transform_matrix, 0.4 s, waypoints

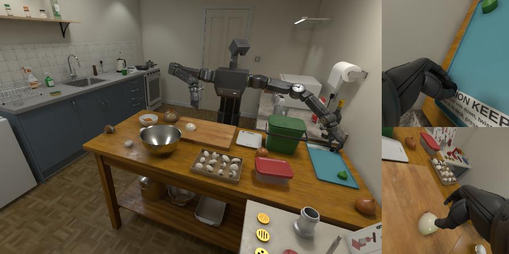R 477 -169 193, 0 0 -100, 87 50 0, 26, tips 13 13 105, 12 65 105, 5 36 62, -9 34 55, -18 32 50. L 374 786 31, 0 0 -100, -58 -82 0, 21, tips 13 -19 105, 18 -53 105, 3 -53 105, -11 -47 102, -23 -50 92. Base. Camera 1697 231 693, -84 -30 -46, -35 93 3
right matrix: -0.497 0.868 0.004 0.477 0.868 0.497 0.003 -0.169 0.001 0.005 -1.000 0.193; gripper: 0.026; thumb: 0.013 0.013 0.105; index: 0.012 0.065 0.105; middle: 0.005 0.036 0.062; ring: -0.009 0.034 0.055; little: -0.018 0.032 0.050
left matrix: 0.818 -0.575 0.003 0.374 -0.575 -0.818 0.003 0.786 0.000 -0.004 -1.000 0.031; gripper: 0.021; thumb: 0.013 -0.019 0.105; index: 0.018 -0.053 0.105; middle: 0.003 -0.053 0.105; ring: -0.011 -0.047 0.102; little: -0.023 -0.050 0.092
base: 0.000 0.000 0.000

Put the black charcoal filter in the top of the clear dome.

right matrix: -0.497 0.868 0.003 0.477 0.868 0.497 0.004 -0.169 0.002 0.004 -1.000 0.193; gripper: 0.025; thumb: 0.013 0.012 0.104; middle: 0.006 0.036 0.063; little: -0.018 0.033 0.050
left matrix: 0.818 -0.575 0.003 0.373 -0.575 -0.818 0.003 0.785 0.000 -0.004 -1.000 0.058; gripper: 0.005; thumb: 0.013 -0.030 0.103; index: 0.018 -0.046 0.104; middle: 0.003 -0.052 0.104; little: -0.023 -0.049 0.092
